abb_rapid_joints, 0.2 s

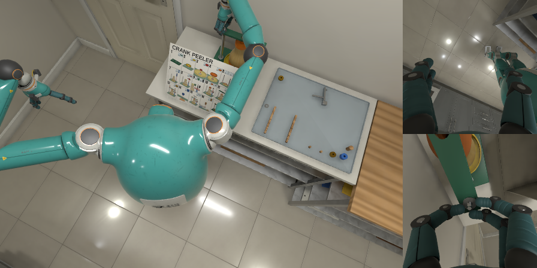R joints 100 61 -69 58 -85 103 66, 580 -337 240, 1 1 -100, -70 71 0, 11, tips 0 -17 130, 12 17 131, -12 5 129. L joints 104 127 -70 127 -60 103 -63, 232 430 277, 0 0 -100, 0 -100 0, 126, tips 0 75 145, 12 -74 147, -12 -74 147. Torso joints 477. Base. Camera -232 -150 1131, 30 -3 -95, -9 -100 0
T_ROB_R: MoveAbsJ [100.0,60.6,-68.7,58.2,-84.5,102.9,65.8], vmax, fine, tool0;
T_ROB_R: g_MoveTo 10.8;
T_ROB_R: Set_thumb [0.0,-17.0,129.8];
T_ROB_R: Set_index [11.5,16.6,130.5];
T_ROB_R: Set_middle [-11.5,5.2,129.3];
T_ROB_L: MoveAbsJ [104.4,127.0,-70.5,127.1,-59.9,103.3,-63.0], vmax, fine, tool0;
T_ROB_L: g_MoveTo 126.1;
T_ROB_L: Set_thumb [0.0,75.1,145.4];
T_ROB_L: Set_index [11.5,-74.0,146.6];
T_ROB_L: Set_middle [-11.5,-74.0,146.6];
Set_torso [477.5];
Set_base [0.0,0.0,0.0];

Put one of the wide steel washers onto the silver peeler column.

T_ROB_R: MoveAbsJ [100.0,60.6,-68.7,58.1,-84.5,102.9,65.7], vmax, fine, tool0;
T_ROB_R: g_MoveTo 0.0;
T_ROB_R: Set_thumb [0.0,-14.9,128.8];
T_ROB_R: Set_index [11.5,13.6,129.5];
T_ROB_R: Set_middle [-11.5,5.0,129.3];
